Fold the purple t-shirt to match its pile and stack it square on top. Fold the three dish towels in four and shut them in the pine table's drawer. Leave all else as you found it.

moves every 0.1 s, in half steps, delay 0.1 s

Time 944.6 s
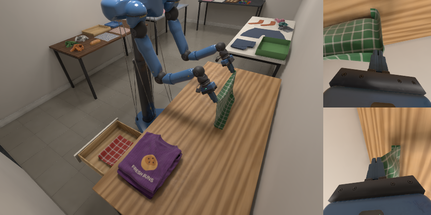C543 R585686461551576459435565540002e492674522 L642686550551580467576477560002e552673610

R492506506501500502500
L500500500
hold
hold
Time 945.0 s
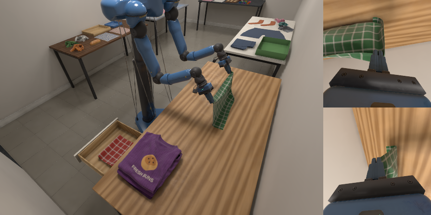C543 R581689463549577460434563541002e489675524 L638689552549581468576478561002e550675611

hold
hold
R478516514501500502500 L478516514501498504500
R460534527503500505500 L460536527502494511500
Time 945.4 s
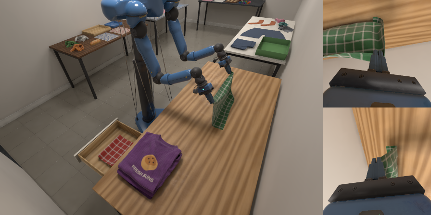C543 R582689463549577460434563541002e490675524 L639689552548581468576478561002e550675611

R455540530503500505500 L455542530503492512500
R457540529503500505500 L455540530503492512500
R457542529503500505500 L455542530503494512500
R458544528503500505500 L457544529503494512500
